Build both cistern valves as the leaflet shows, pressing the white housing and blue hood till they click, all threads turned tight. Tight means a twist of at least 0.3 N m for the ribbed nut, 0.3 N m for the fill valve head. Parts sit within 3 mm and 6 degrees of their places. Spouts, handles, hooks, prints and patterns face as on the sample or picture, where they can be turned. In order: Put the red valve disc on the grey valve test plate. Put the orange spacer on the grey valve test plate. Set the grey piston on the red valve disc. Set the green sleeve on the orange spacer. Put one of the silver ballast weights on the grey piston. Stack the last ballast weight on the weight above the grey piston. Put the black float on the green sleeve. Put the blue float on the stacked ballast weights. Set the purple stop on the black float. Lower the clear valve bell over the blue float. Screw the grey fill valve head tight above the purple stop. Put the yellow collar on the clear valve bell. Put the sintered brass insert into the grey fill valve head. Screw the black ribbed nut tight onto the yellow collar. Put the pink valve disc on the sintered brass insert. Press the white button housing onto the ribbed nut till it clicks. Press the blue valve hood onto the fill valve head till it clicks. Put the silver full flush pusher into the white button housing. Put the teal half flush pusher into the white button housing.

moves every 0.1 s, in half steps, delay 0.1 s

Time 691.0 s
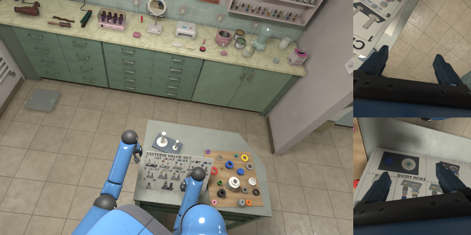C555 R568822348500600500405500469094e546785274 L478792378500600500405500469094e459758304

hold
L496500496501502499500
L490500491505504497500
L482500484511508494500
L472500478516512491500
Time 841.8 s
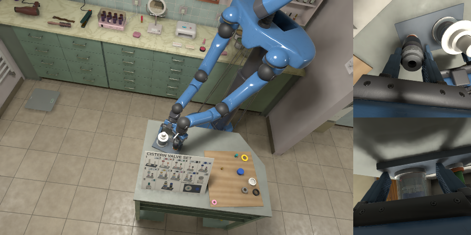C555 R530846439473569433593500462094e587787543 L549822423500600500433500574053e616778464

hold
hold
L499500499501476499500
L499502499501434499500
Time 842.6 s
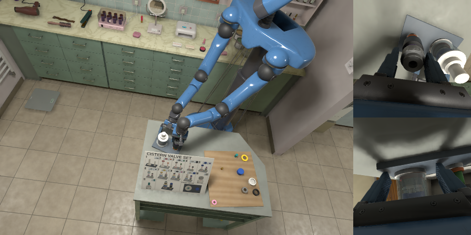C555 R530846439473569433593500462094e588787543 L549822423500600500400500502053e616778464

L497502497500396500500
L499502499500396500500
L499500499501398499500
L497500497501398499500
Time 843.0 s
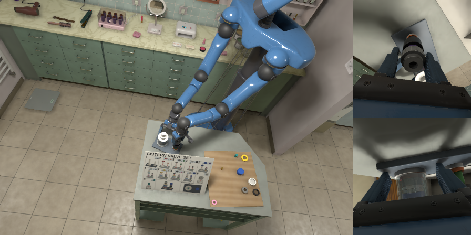C555 R530846439473569433593500462094e588787543 L549822423500600500435500424053e616778464

L497502497500396500500
L499504499500398500500
L499502499500398500500
L497500497500398500500
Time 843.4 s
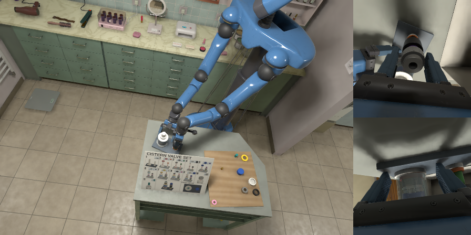C555 R530846439473569433593500462094e588787543 L549822423500600500498500400053e616778464

L497502497500396500500
L497502497501396499500
L497502497501398499500
L497502497500398500500
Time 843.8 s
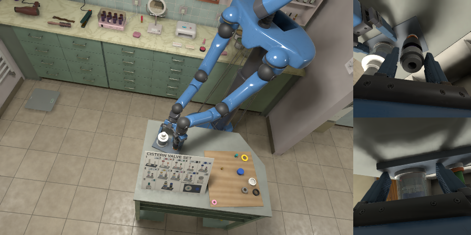C555 R530846439473569433593500462094e588787543 L549821423500600500576500435053e616778463

L499502499500396500500
L499502499500396500500
L497502497500398500500
L497502497500398500500
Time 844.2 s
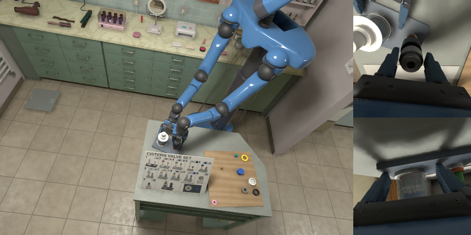C555 R530846439473569433593500462094e588787543 L549821423500600500600500499053e616778463

L497502497500396500500
L497502497500398500500
L499502499500398500500
L499502499500396500500
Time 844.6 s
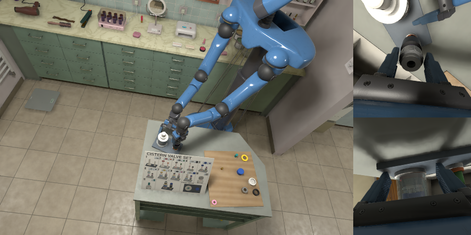C555 R530846439473569433593500462094e588787543 L549821423500600500572500570053e616778463

L497502497500396500500
L497502497500398500500
L497502497500398500500
L499502499500398500500
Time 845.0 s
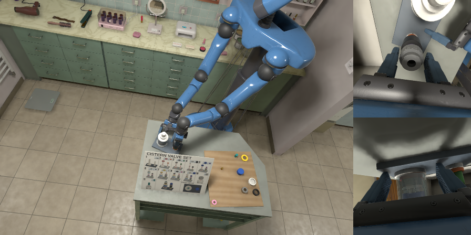C555 R530846439473569433593500462094e588787543 L549821423500600500491500600053e616778463

L497502497500420500500
L497502497500462500500
hold
hold
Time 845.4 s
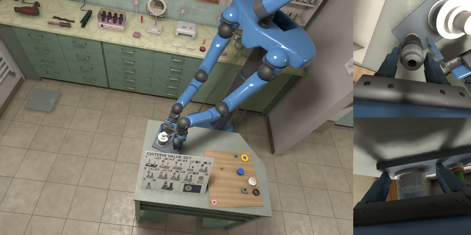C555 R530846439473569433593500462094e588787543 L549821423500600500465500594053e616778463

L499502499501500499494
hold
L497502497500500500500
L497504497500500500494
hold
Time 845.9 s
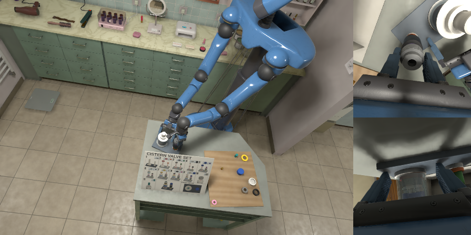C555 R530846439473569433593500462094e588787543 L549821423500600500465500594044e616778463

L499504499500500500494
hold
hold
L497504497500524500500
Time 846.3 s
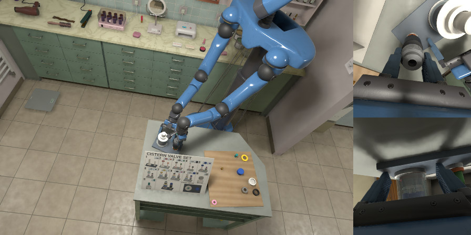C555 R530846439473569433593500462094e587787543 L549821423500600500465500594044e616778463

L497504497500566500500
L497504500500594500500
L497504500500602500500
L497504500501604499500
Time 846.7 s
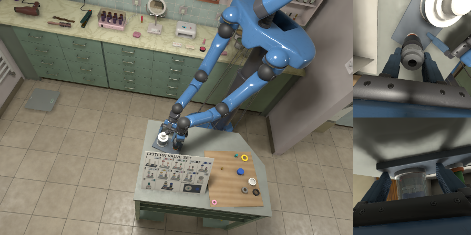C555 R530846439473569433593500462094e588787543 L549821423500600500516500599044e616778463

L497504500501604499500
L499504501500602500500
L499504501500602500500
L499504501501604499500
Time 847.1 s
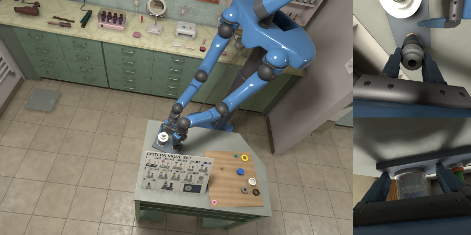C555 R529846439473569433593500462094e588787543 L549821422500600500587500550044e616778463

L499504504501604499500
L499504504500604500500
L500504503501604499500
L502504504501602499500
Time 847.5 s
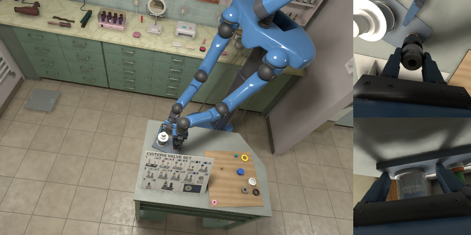C555 R529846439473569433593500462094e587787543 L549821422500600500599500483044e616778463

L502504504501602499500
L502504504501604499500
L503504503501604499500
L503504503500604497500
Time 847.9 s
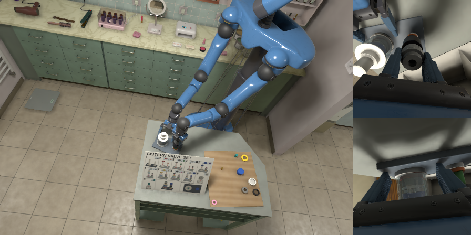C555 R529846439473569433593500462094e588787543 L548821422499600500558500418044e616778463

L503504503500604497500
L504504501500602497500
L504504501500602497500
L504504501499604499500
